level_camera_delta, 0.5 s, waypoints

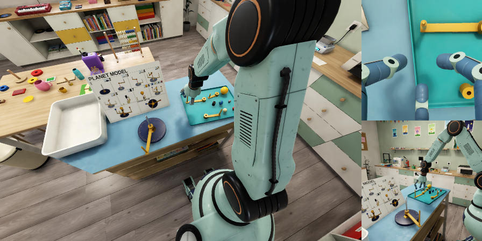R 56 576 515, -8 96 28, 92 18 -34, 42, tips 0 -29 146, 25 14 146, -25 15 146. Base. Camera 705, 0 86 52, 100 0 0

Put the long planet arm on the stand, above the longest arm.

R619559582500553508501t500500500i500500500m500500500
